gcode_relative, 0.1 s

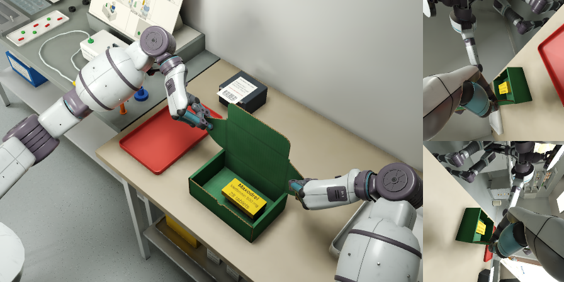R 844 -207 174, 40 65 -65, -85 52 0, 0, tips 21 48 153, 25 67 155, 9 54 91. L 840 106 174, 41 -65 -64, 85 53 0, 0, tips 21 -48 153, 25 -65 155, 9 -54 86. Base. Camera 223 -467 1083, 48 44 -76, 67 -74 0

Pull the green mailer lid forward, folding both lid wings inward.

T1 G91 G1 X-5.2 Y2.0 Z0.1 A0.0 B-0.1 C-3.7 S0.0
T1 M100 (thumb) 0.5 2.4 -1.3
T1 M100 (index) 0.6 -2.5 -1.4
T1 M100 (middle) 0.0 0.4 -1.3
T2 G91 G1 X-5.0 Y-2.5 Z0.0 A0.1 B0.1 C3.7 S0.0
